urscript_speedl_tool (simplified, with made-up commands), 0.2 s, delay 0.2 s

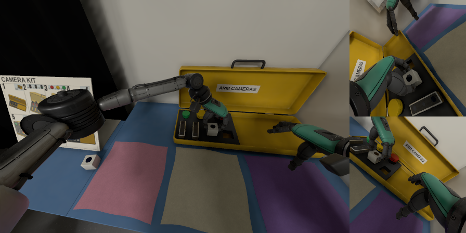R 331 338 203, -2 98 21, -2 -21 98, 96, tips 15 -12 123, 21 106 124, 4 106 125, -13 107 122, -28 104 102. L 153 377 332, 1 100 2, -98 1 19, 36, tips 17 -18 125, 24 -70 125, 6 -69 125, -10 -43 56, -22 -42 51. Base. Head 8 30. Camera 1206, -2 69 73, 100 3 0

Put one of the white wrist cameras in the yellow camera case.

right: speedl(in_tool([0.000, 0.000, 0.000, 0.00, 0.00, 0.00]), a=5)
right: rq_move(0)
right: set_thumb([0.000, 0.000, 0.000])
right: set_index([0.000, 0.000, 0.000])
right: set_middle([0.000, 0.000, 0.000])
right: set_ring([0.000, 0.000, 0.000])
right: set_little([0.000, 0.000, 0.000])
left: speedl(in_tool([0.000, 0.000, 0.022, 0.00, 0.00, 0.00]), a=5)
left: rq_move(197)
left: set_thumb([0.000, 0.000, 0.000])
left: set_index([0.000, 0.000, 0.000])
left: set_middle([0.000, 0.000, 0.000])
left: set_ring([0.000, 0.000, 0.000])
left: set_little([0.000, 0.000, 0.000])
set_base([0.000, 0.000, 0.00])
set_head([0.00, 0.00])
